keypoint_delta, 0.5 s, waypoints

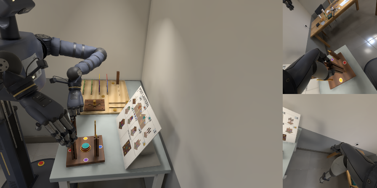R -211 400 417, 0 100 0, 96 0 -27, 96, tips 15 -12 123, 21 106 124, 4 106 125, -13 107 122, -28 104 102. L -285 616 765, 0 100 0, -25 0 97, 9, tips 15 -30 124, 15 -63 125, 6 -45 63, -10 -43 56, -22 -41 51. Base. Camera 817, 6 50 86, 99 -11 0

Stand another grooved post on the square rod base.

R501500501497499496498500499 L500557501501500491497500508t501485496i502514495m500500500r500500500l501501501 B500500500
